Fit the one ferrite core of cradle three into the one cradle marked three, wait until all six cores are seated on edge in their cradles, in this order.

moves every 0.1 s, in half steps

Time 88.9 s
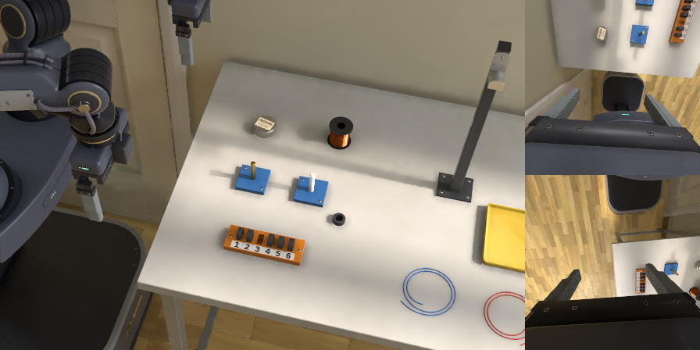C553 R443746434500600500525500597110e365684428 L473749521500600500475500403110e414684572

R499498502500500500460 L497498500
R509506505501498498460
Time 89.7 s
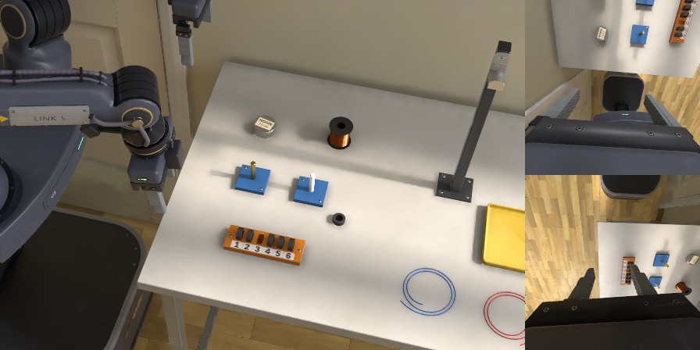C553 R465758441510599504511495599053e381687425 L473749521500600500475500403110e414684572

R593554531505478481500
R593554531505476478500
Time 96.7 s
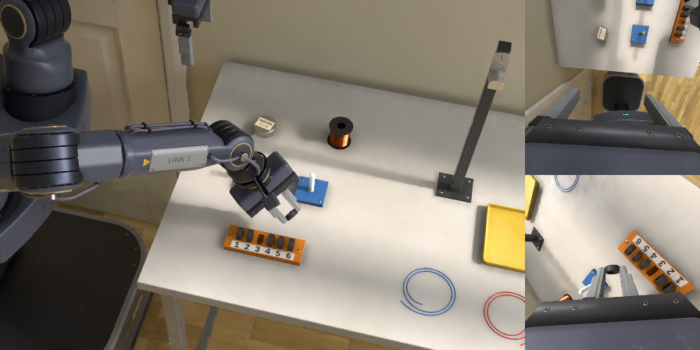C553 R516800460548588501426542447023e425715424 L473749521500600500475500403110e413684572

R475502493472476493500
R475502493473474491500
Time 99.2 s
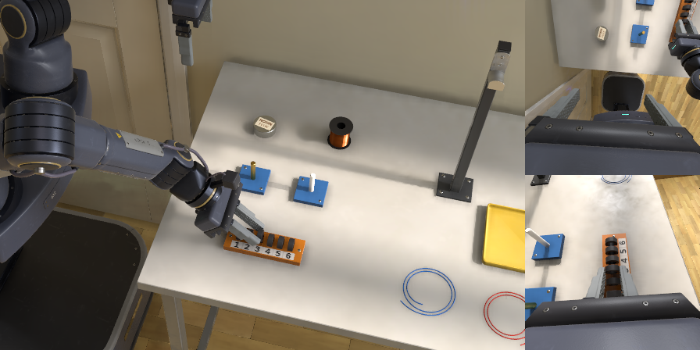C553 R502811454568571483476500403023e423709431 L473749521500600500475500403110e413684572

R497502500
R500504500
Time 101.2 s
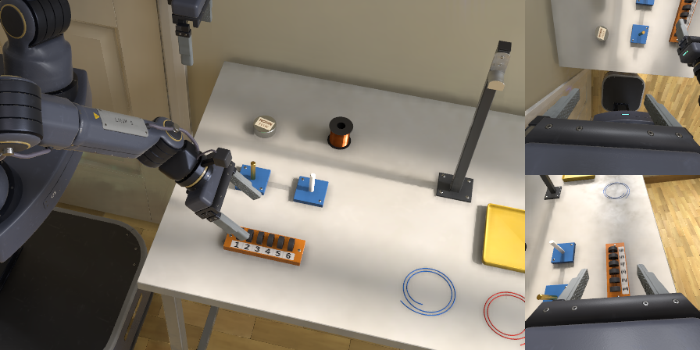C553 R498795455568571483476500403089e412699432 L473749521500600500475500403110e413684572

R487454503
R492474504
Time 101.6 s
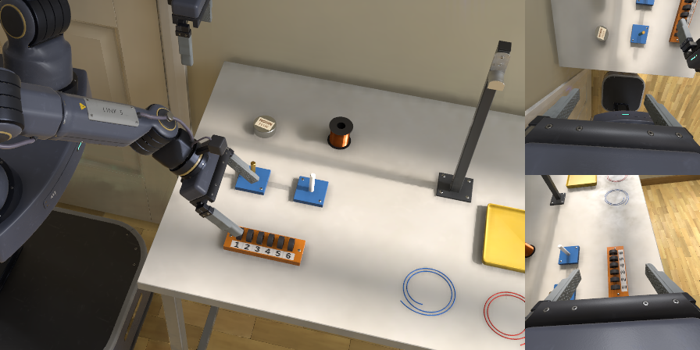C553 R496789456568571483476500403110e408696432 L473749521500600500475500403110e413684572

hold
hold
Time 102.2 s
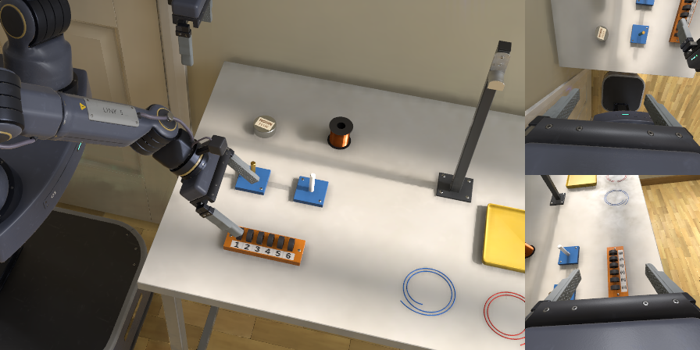C553 R496789456568571483476500403110e408696432 L473749521500600500475500403110e413684572

hold
hold
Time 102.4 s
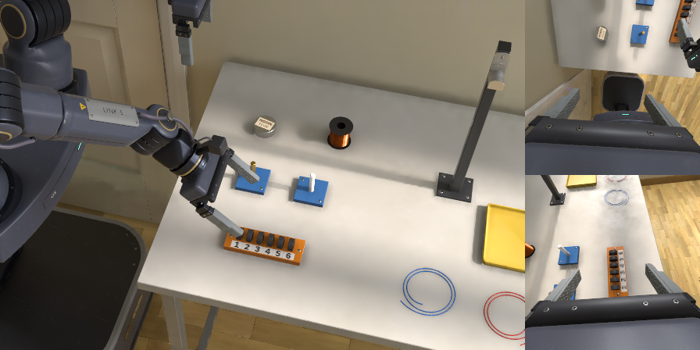C553 R496789456568571483476500403110e408696432 L473749521500600500475500403110e413684572

hold
hold
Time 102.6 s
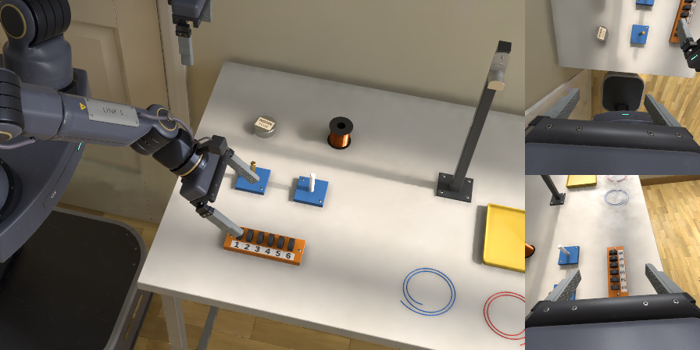C553 R496789456568571483476500403110e408696432 L473749521500600500475500403110e413684572

hold
hold
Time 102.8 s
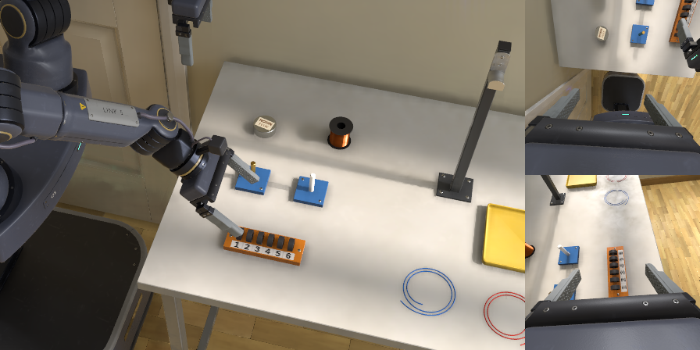C553 R496789456568571483476500403110e408696432 L473749521500600500475500403110e413684572

hold
hold
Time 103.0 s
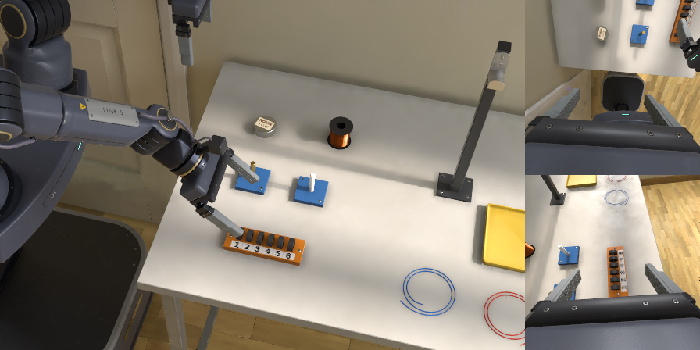C553 R496789456568571483476500403110e408696432 L473749521500600500475500403110e413684572

done
